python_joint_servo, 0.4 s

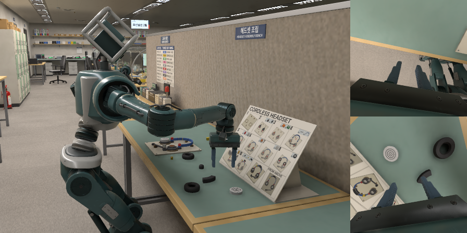R joints 69 75 -71 101 -95 90 -46, 424 -410 82, 0 0 -100, -95 32 0, 64. L joints 110 118 -88 134 -83 111 17, 202 449 182, 0 0 -100, -1 -100 0, 37. Torso joints 329. Base. Camera -121 -1472 517, 30 93 -21, 95 -31 0
right.servo_j([1.206, 1.303, -1.244, 1.767, -1.663, 1.565, -0.799])
right.gripper.move(0.064)
left.servo_j([1.919, 2.064, -1.527, 2.340, -1.440, 1.934, 0.290])
left.gripper.move(0.037)
torso.move(0.329)
base.move(0.000, 0.000, 0.000)

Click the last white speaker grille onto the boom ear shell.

right.servo_j([1.147, 1.329, -1.243, 1.516, -1.670, 1.485, -0.875])
left.servo_j([1.919, 2.064, -1.528, 2.338, -1.441, 1.933, 0.289])
